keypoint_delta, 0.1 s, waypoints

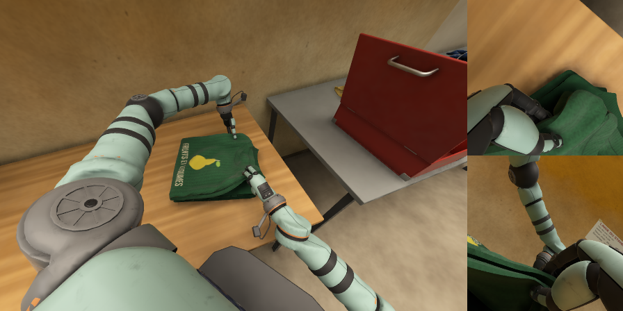R 10 442 274, -38 56 73, -26 -83 49, 3, tips 14 34 103, 18 49 105, 3 50 104. L -30 465 481, 25 56 -79, 17 -83 -53, 6, tips 13 -29 105, 18 -47 106, 3 -47 106. Base. Head 33 44. Camera 556, -6 77 64, 100 7 0

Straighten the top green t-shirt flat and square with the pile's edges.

R500501499499494504501501500t502516493i499488495m500496498 L500498498500507504502499499t500498499i500498500m500499499 B500500500 E500500
